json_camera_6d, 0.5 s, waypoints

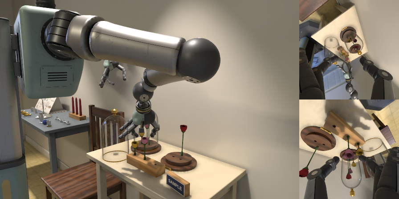R -23 151 947, 0 77 64, -100 0 0, 50, tips 0 -34 145, 23 100 131, 0 33 147, -23 100 131. L -183 -112 1280, 41 90 -15, 91 -39 15, 55, tips 0 37 145, 23 -103 129, 0 -35 146, -23 -102 129. Base. Camera 465, -1 -99 -15
{"right": {"position": [-0.023, 0.151, 0.947], "rotation": [0.002, 0.641, -0.768, -1.000, 0.002, -0.001], "gripper": 0.050, "thumb": [0.000, -0.034, 0.145], "index": [0.023, 0.100, 0.131], "middle": [0.000, 0.033, 0.147], "ring": [-0.023, 0.100, 0.131]}, "left": {"position": [-0.183, -0.112, 1.280], "rotation": [-0.081, 0.200, 0.976, 0.909, -0.387, 0.154], "gripper": 0.055, "thumb": [0.000, 0.037, 0.145], "index": [0.023, -0.103, 0.129], "middle": [0.000, -0.035, 0.146], "ring": [-0.023, -0.102, 0.129]}, "base": [0.000, 0.000, 0.000]}

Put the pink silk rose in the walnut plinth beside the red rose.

{"right": {"position": [-0.022, 0.177, 0.977], "rotation": [0.002, 0.640, -0.768, -1.000, 0.003, 0.000], "gripper": 0.032, "thumb": [0.000, -0.025, 0.145], "index": [0.023, 0.102, 0.129], "middle": [0.000, 0.023, 0.147], "ring": [-0.023, 0.102, 0.129]}, "left": {"position": [-0.183, -0.112, 1.281], "rotation": [-0.080, 0.201, 0.976, 0.909, -0.387, 0.155], "gripper": 0.055, "thumb": [0.000, 0.037, 0.145], "index": [0.023, -0.102, 0.130], "middle": [0.000, -0.035, 0.146], "ring": [-0.023, -0.102, 0.130]}, "base": [0.000, 0.001, 0.000]}
